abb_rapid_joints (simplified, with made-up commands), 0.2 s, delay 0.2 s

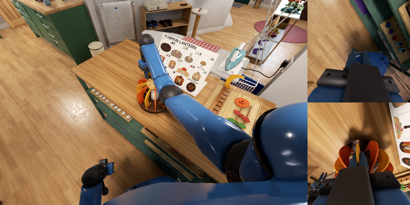R joints -4 58 53 0 -112 -9, 715 -175 1006, -1 0 -100, 22 -97 -1, 10. L joints -10 -31 128 0 -74 0, 322 173 768, 37 -7 -93, -18 -98 0, 22. Torso joints 643. Base. Camera 101 -22 1561, 58 -18 -80, -30 -95 0
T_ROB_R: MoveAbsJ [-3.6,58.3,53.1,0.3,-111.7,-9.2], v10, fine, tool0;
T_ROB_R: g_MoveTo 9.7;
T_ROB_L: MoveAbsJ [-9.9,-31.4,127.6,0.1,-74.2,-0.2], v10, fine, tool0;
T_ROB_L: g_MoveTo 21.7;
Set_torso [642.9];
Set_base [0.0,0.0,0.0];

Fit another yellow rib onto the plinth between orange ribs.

T_ROB_R: MoveAbsJ [-3.7,57.7,52.5,0.0,-110.5,-9.1], v20, fine, tool0;
T_ROB_R: g_MoveTo 0.0;
Set_base [0.2,0.0,0.0];
